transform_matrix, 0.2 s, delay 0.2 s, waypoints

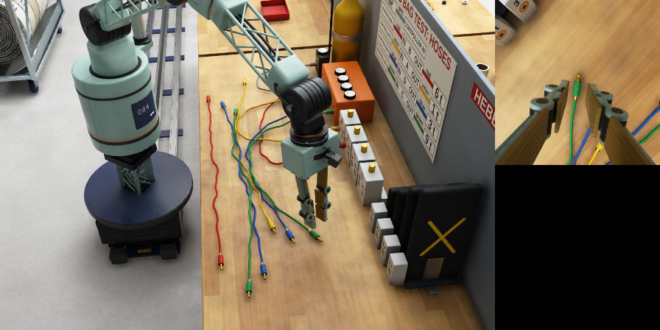R 1031 -355 883, 13 -5 -99, -36 -93 0, 28. Base. Camera 1419 -1261 1895, -41 64 -65, 86 51 -4
matrix: 0.925 -0.357 0.131 1.031 -0.354 -0.934 -0.050 -0.355 0.140 0.000 -0.990 0.883; gripper: 0.028
base: 0.000 0.000 0.000

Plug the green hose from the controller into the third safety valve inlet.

matrix: 0.925 -0.357 0.132 1.024 -0.353 -0.934 -0.052 -0.353 0.142 0.001 -0.990 0.853
